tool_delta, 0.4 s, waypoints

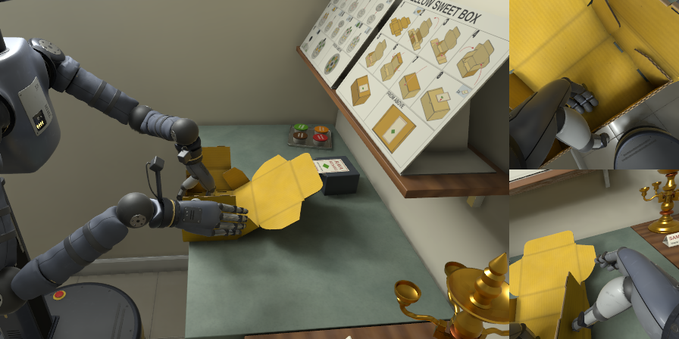R -58 588 744, 35 59 72, 93 -16 -32, 96, tips 16 -12 123, 21 106 124, 4 106 125, -13 107 121, -28 104 102. L -155 689 891, -42 89 -15, -90 -43 0, 48, tips 15 -12 124, 21 -77 125, 4 -73 125, -12 -76 121, -28 -83 110. Base. Camera 717, 2 53 85, 100 -4 0

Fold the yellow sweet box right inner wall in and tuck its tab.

R500509505t500499500m500500500r500500500l500500500 L497490497489501500505t500497500i500494501m499489499r500491501 B500500500
